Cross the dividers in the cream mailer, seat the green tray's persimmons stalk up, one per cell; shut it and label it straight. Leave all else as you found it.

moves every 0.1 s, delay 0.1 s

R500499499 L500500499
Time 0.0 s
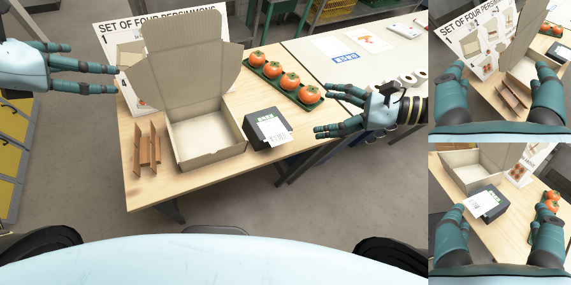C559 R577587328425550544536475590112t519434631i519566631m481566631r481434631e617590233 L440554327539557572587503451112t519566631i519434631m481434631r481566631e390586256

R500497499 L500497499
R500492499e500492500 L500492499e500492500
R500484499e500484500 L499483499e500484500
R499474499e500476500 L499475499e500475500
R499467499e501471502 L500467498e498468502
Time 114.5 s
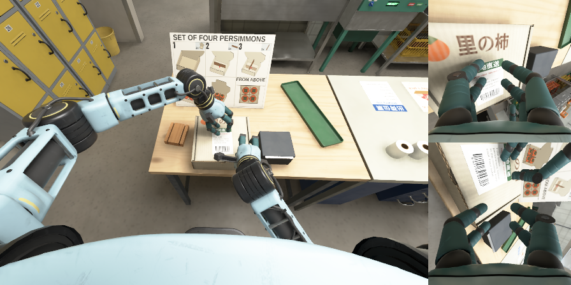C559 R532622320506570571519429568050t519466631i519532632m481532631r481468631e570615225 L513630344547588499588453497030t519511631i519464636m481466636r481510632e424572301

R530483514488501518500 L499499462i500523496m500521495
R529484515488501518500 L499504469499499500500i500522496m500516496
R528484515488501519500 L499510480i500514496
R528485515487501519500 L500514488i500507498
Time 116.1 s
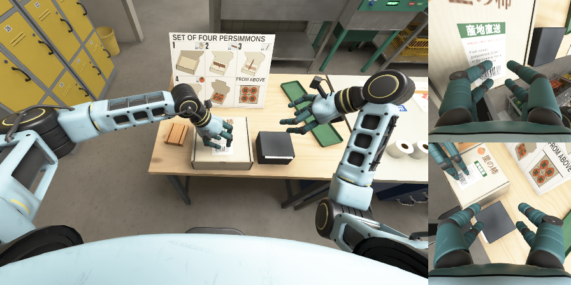C559 R564605337447579531551500586060t519462631i519538631m481538631r481462631e578609262 L508627331547589502588454491041t519528632i519471632m481472632r481527632e413570296

L460481504517517501500
L459483505517518502500t500502500
L460484505517518502500
L460484505517518502500
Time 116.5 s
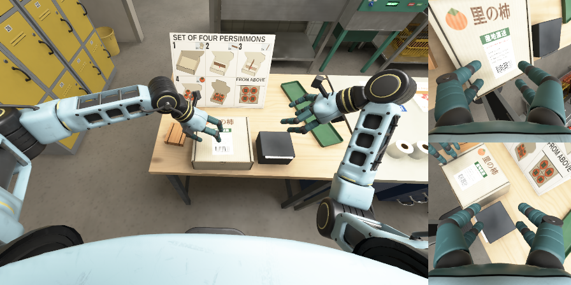C559 R565605337447579532551500586060t519462631i519538631m481538631r481462631e579609262 L498621332547588509585458469059t519537631i519462631m481462631r481537631e404566292

L460483504517517502500
L460483504517517502500
L459484504517517502500
L460484505517517502500
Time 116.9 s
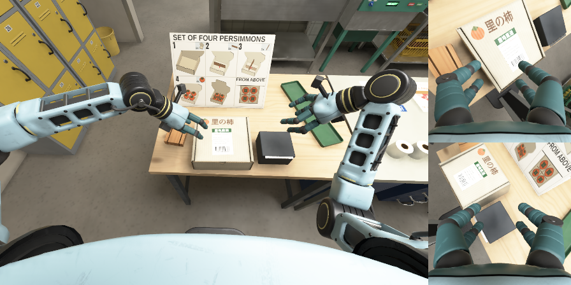C559 R565605337447579532552500586060t519462631i519538631m481538631r481462631e579610262 L483615335547586518576470443060t519538631i519462631m481462631r481538631e392561282

L460484505517517501500
L460484505517517502500
L461484505516517502500
L462484505516517502500
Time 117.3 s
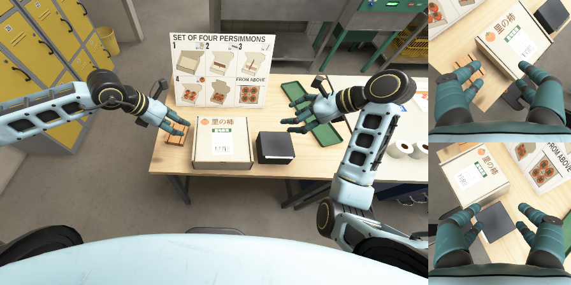C559 R565605337447579532552500586060t519462631i519538631m481538631r481462631e579610262 L471611336550583524566482427060t519538631i519462631m481462631r481538631e386558274

L467486504514515501500
L472488503512512501500
L482492502508508501500
L490496500
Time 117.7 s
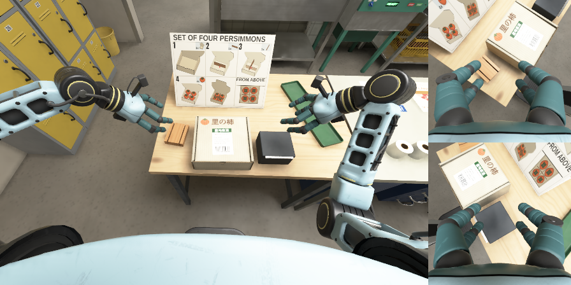C559 R565605337447579532552500586060t519462631i519538631m481538631r481462631e579610262 L460606338553580529552496415060t519538631i519462631m481462631r481538631e381555265

hold
hold
hold
L501499499
hold
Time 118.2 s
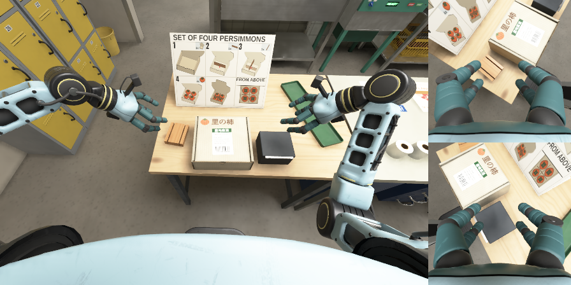C559 R565605337447579532552500586060t519462631i519538631m481538631r481462631e579609262 L457605339554579530549500413060t519538631i519462631m481462631r481538631e380554263

hold
R501500497
R501499496
hold
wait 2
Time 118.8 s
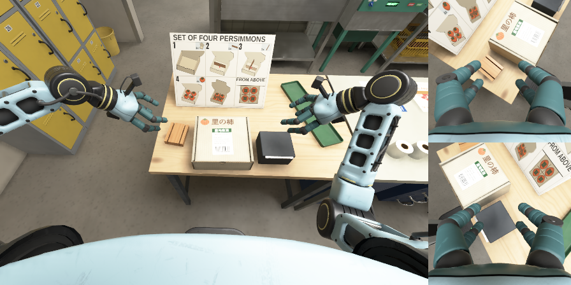C559 R565605337447579532552500586060t519462631i519538631m481538631r481462631e579610262 L457605339554579530549500413060t519538631i519462631m481462631r481538631e380554263

hold
hold
hold
hold
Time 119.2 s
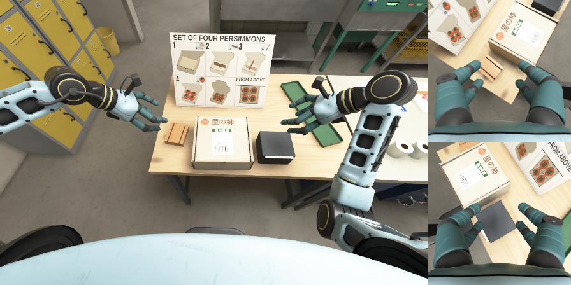C559 R565605337447579532552500586060t519462631i519538631m481538631r481462631e579610262 L457605339554579530549500413060t519538631i519462631m481462631r481538631e380554263

hold
hold
hold
hold
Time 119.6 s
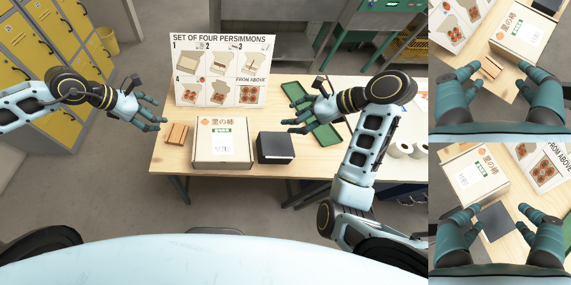C559 R565605337447579532552500586060t519462631i519538631m481538631r481462631e579610262 L457605339554579530549500413060t519538631i519462631m481462631r481538631e380554263

done
